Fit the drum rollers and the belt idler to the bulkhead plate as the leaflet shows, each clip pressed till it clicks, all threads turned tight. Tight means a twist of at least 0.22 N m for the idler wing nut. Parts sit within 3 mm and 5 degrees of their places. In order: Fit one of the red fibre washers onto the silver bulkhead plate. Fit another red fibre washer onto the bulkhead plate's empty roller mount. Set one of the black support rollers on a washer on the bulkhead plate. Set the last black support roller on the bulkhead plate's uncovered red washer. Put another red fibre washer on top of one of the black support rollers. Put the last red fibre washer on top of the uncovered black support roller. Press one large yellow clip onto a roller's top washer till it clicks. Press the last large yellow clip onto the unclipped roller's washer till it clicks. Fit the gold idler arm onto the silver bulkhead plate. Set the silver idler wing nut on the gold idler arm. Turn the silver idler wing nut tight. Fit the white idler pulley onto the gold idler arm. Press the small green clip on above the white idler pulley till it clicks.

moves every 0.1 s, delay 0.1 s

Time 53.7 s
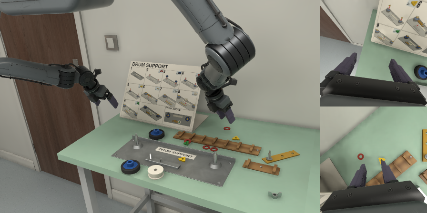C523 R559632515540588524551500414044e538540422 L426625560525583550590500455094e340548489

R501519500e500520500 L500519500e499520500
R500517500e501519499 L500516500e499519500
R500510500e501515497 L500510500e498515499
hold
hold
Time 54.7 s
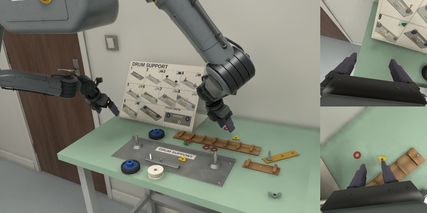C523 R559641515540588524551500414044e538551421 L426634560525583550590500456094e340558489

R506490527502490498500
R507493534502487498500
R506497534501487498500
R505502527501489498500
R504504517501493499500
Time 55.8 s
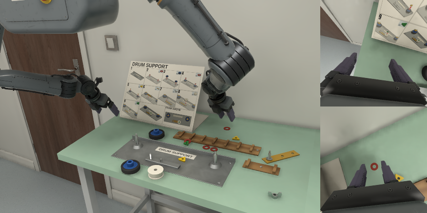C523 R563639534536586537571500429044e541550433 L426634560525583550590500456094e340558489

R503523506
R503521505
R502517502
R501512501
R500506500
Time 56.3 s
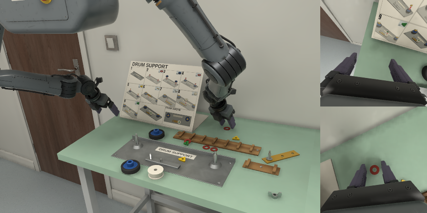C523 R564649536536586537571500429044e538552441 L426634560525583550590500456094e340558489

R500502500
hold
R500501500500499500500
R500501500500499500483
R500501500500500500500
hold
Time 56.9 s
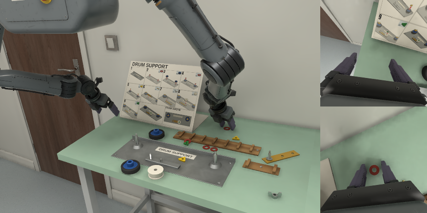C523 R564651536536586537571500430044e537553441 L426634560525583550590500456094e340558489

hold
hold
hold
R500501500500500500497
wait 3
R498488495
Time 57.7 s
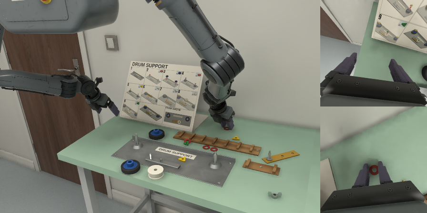C523 R564651536536586537571500430028e537553441 L426634560525583550590500456094e340558489

R496475488
R493470475e512491463
R488471466e511489456
R484477458
R483482455
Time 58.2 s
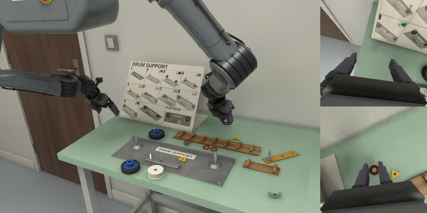C523 R560639526536586537571500430028e542549427 L426634560525583550590500455094e340558489

R483487454
R482491453
R482494452
R482496452
R482498452
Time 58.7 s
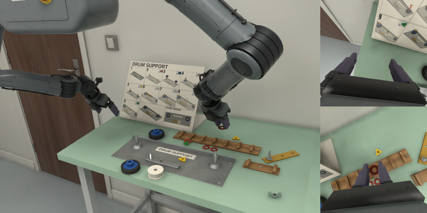C523 R551632501536586537571500430028e549536406 L426634560525583550590500455094e340558489

R482500453
R482501454
R484502456
R487503464
R490504474
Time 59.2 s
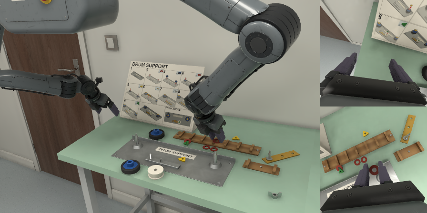C523 R542631477536586537571500430028e551525395 L426634560525583550590500455094e340558489

R494503487
R498501496
hold
hold
R501505500
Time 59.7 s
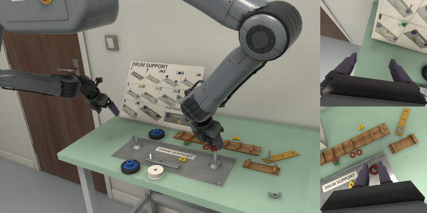C523 R538633468536586537571500430028e551524393 L426634560525583550590500456094e340558489

R502510499
R501511499
R501509500
R500509500
R500509500
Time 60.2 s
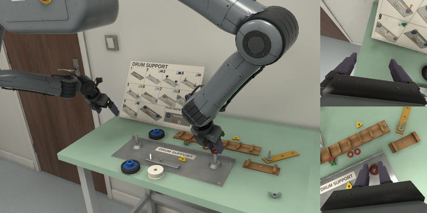C523 R539637467536586537571500430028e549526393 L426634560525583550590500456094e340558489

hold
R500501500
hold
hold
R500504500
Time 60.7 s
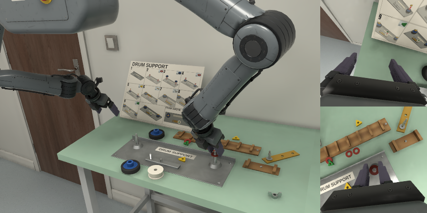C523 R539639467536586537571500430028e548528393 L426634560525583550590500456094e340558489

R500507500
hold
R500501500500500500512
hold
hold
hold
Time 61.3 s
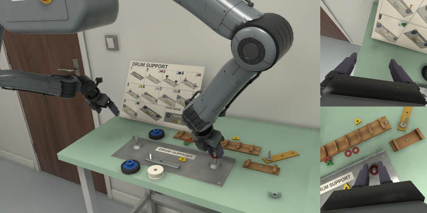C523 R539641467536586537571500430028e547529394 L426634560525583550590500456094e340558489

hold
hold
hold
hold
hold
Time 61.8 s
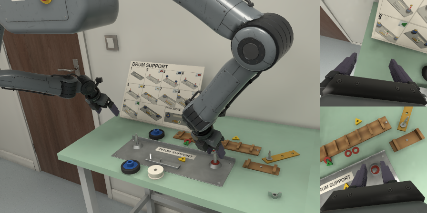C523 R539641467536586537571500430040e547529394 L426634560525583550590500456094e340558489

R500487500
R499476502500500500504
R493479513500498499500
R485489526501495498500
R477498537502493498500
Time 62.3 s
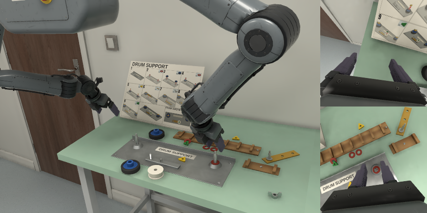C523 R538634470536585537572500431040e549526393 L427634559525583550590500455094e340558489

R474503544502492498500
R473507547501492498500
R473509547501492498500e476535521
R474511544502492498500
R476512540502492498500
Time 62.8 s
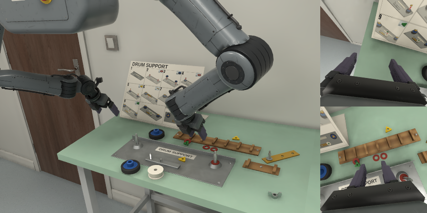C523 R524635493534583545581498442044e539543402 L426634560525583550590500456094e340558489

R481512532502494498500
R486511523501496499500
R493507511
R499502503501499500500
hold
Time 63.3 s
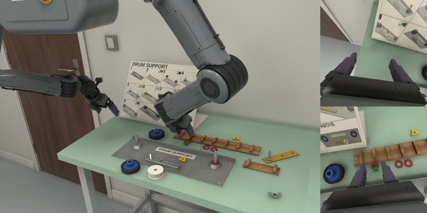C523 R515641509531581550586497450044e531553413 L426634560525583550590500456094e340558489

R500500499
R500502501
R503511505
R506520508500500499500
R506521507
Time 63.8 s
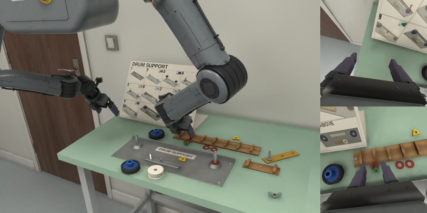C523 R515644509531581550587498450044e531554414 L426634560525583550590500456094e340558489

R503516504
R502508501
hold
R500500500
hold
R500500500500500500482
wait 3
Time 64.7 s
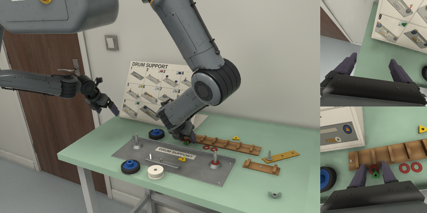C523 R517650512532580550587497450044e528556417 L426634560525583550590500456094e340558489

hold
hold
hold
hold
R500498500500500500497
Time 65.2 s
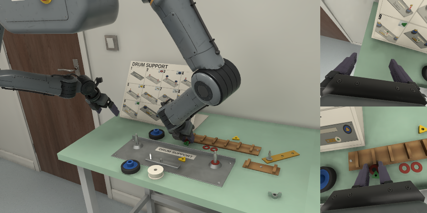C523 R517650511532580550587497450028e528556417 L426634560525583550590500456094e340558489

R500496500
R500495500
R500495501
R501496502
R503497504
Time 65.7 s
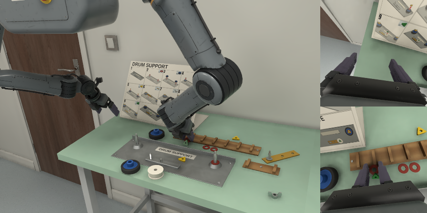C523 R517649512532580550587497450028e529555416 L426634560525583550590500456094e340558489

R504497506
R502494507
R495485504499498501500
R486475500497497502500
R472473497495495503500
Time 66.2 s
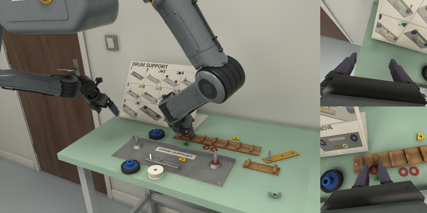C523 R516643514530581550588497452028e531555417 L426634560525583550590500456094e340558489

R458476496494494503500
R450483496494493503500
R447489497494493504500
R447493497494493504500e482513511
R447496496494493503500e480513514
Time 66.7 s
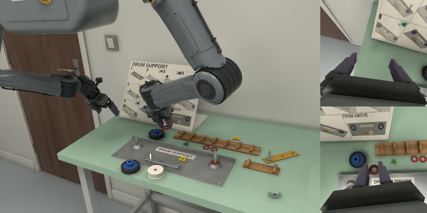C523 R492633512519588544593498463028e530556418 L426634560525583550590500456094e340558489

R447500496494494503500
R451502497494494503500
R460504497495495502500
R471504497496496501500
R485502498
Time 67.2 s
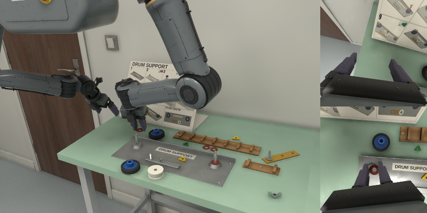C523 R466633510510593536597499474028e519562427 L426634560525583550590500456094e340558489

hold
hold
R500500500
R500501500
R500506500
R500510500
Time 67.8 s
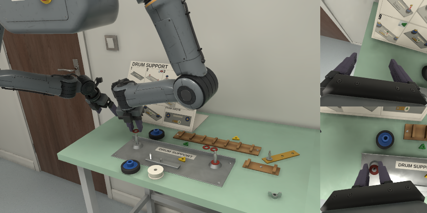C523 R464634510510593535597499475028e517563428 L426634560525583550590500456094e340558489

R499511500
R499509500e493502496
R500509500
R500508500
R501505500
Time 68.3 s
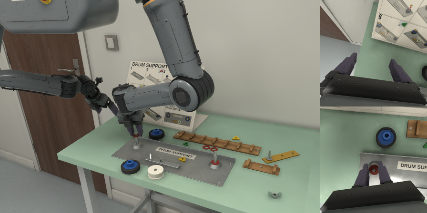C523 R464639510510593535597499475028e514564427 L426634560525583550590500456094e340558489

hold
hold
R500502500
R500503500
R500502500
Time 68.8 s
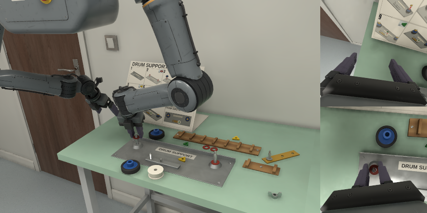C523 R464641510510593535597499475028e514564427 L426634560525583550590500456094e340558489

R500501500500500500512
hold
R500500500
hold
hold
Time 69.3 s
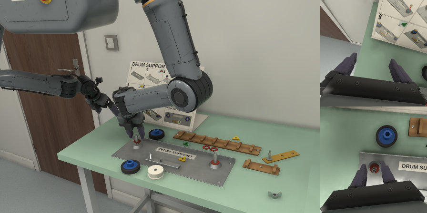C523 R464641510510593535597499475040e513564426 L426634560525583550590500456094e340558489

hold
hold
hold
R502485499502499500500
R504469499503499499500
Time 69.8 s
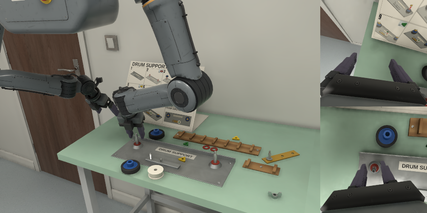C523 R464641510510593535597499475040e513564427 L426634560525583550590500456094e340558489

R508459498505498499500
R510456496506498499500e539484522
R516458491505498499500e544479528
R523461488505498499500e547472531
R530468482505498499500e544469520
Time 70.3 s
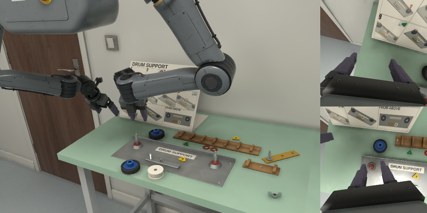C523 R470618507510589545598500479040e532557435 L426634560525583550590500456094e339559489

R535476480505498499500e537469498
R536485478505498499500e533470479
R535493479505498499500
R529499483504498499500
R521502488503499499500
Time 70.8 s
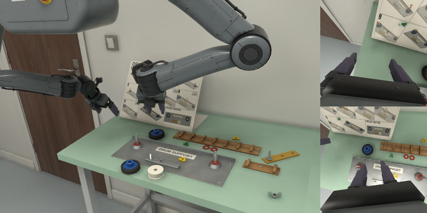C523 R489608496509584553598500482040e552540432 L426634560525583550590500455094e339559489

R510502494
R503501498
hold
hold
hold
L504500499
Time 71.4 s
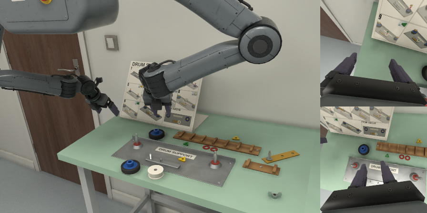C523 R492609493510583555599500483040e556534426 L426634560525583550590500456094e339559489

L513501496499502499500e505502505
L525502491499504497500e508503510
L536502486499505496500e512505514
L547501481498507496500e517507518
L554500477498509495500e521507522
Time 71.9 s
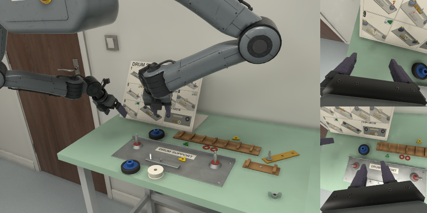C523 R492609493510583555599500483040e556534426 L439635555532582547586495450094e343560493

L557500473498511495500e523506525
L556500470498512496500e526505528
L553500469500513497500e527503530
L546502469501514499500e527500532
L538503471501514500500e526498531
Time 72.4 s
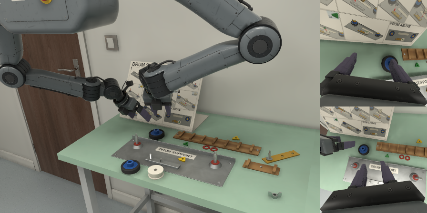C523 R493609493510583555598500483040e556534426 L469635539547580537573489432094e357563507

L530505476502513501500e525495530
L522507481504512502500e523494528
L515507486504511502500e520493525
L508507491504509502500e516492521
L504506496503507502500e513493517
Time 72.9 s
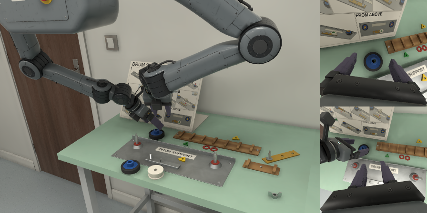C523 R492609493510583555599500483040e556535426 L482638528552580531556496417094e370561523

L503505498502505502500e509495512
L502503499e506497507
L500501500501501501500e502499503
L499501500
L500500500500500500500
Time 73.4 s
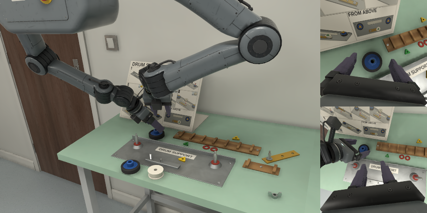C523 R492609493510583555599500483040e556534426 L483640527552580531550500414094e375558529

L500500500
L500501500
L502508502
L505515504
L505518504
L503517502
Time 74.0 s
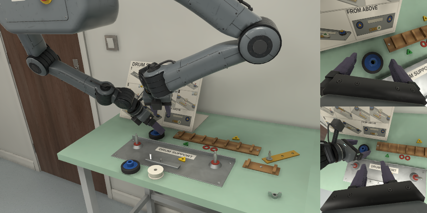C523 R492609493510583555599500483040e556534426 L484644528552580531551500414094e377559528

L501515501
L500512500
hold
L500502500
L500501500
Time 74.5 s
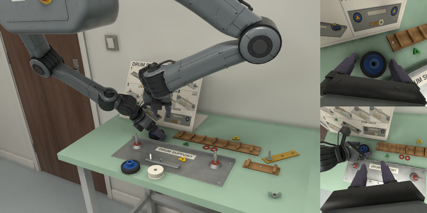C523 R492609493510583555599500483040e556534426 L485651529552580530551500414094e380560525

hold
L500501500500500499472
hold
hold
hold
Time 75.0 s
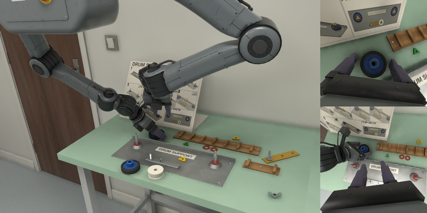C523 R492609493510583555599500483040e556534426 L485651529553579531551500414094e380560525

L501501499499500500500
hold
hold
L501501499500500500495
hold
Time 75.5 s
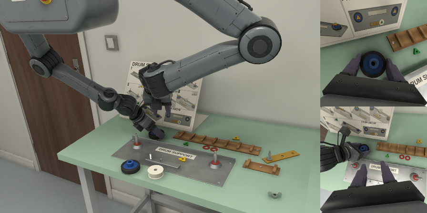C523 R492609493510583555599500483040e556534426 L485651529552580531551500414069e380560525

hold
L500501500
L500500500
L499490499499502500500
L498477497500503500500
L493467493500506500500
L487464486500508500500
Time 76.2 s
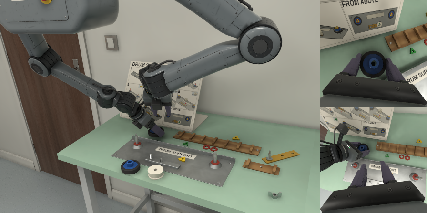C523 R492609493510583555599500483040e556534426 L485646528553580529549500413069e378559528

L479469479500509500500
L474477473500509499500
L473486471500508499500
L473494472500508500500
L478501476500507500500
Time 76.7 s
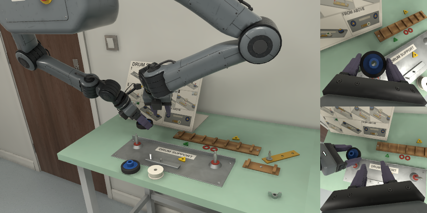C523 R492609493509583555599500483040e556534426 L473631516557579520534500406069e363554534

L484504483500505500500
L491504491
hold
L500500500
hold
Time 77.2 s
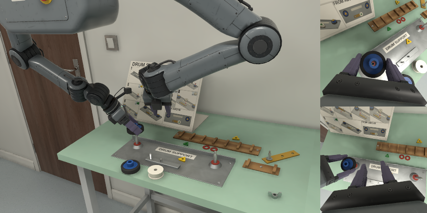C523 R492609493510583555599500483040e556534426 L465632508558580516527500404069e358553534

hold
L501505500
L501511500
L500513499
L500514499
L500518500
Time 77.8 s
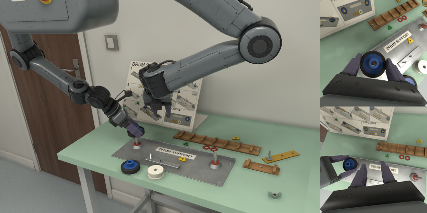C523 R492609493510583555599500483040e556534426 L466636508558580516527500404069e359554533

L500522500
L500520500
L500515500
L500508501
hold
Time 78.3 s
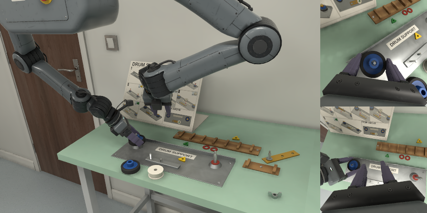C523 R492609493510583555599500483040e556534426 L466645508558580516527500404069e362556530

hold
L500500500
L501500500500500500516
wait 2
L500500501
hold
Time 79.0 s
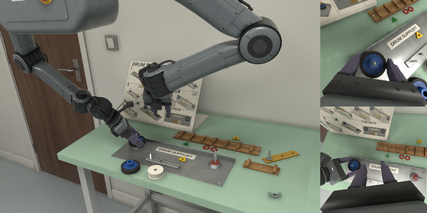C523 R492609493510583555599500483040e556534426 L466647508558580516527500404082e363556529

hold
hold
hold
R489503492500498500540 L499487500
R476506482500497500540 L497473501500498500500e487494503
R467511476500497500540 L487465506500492501500e480492503
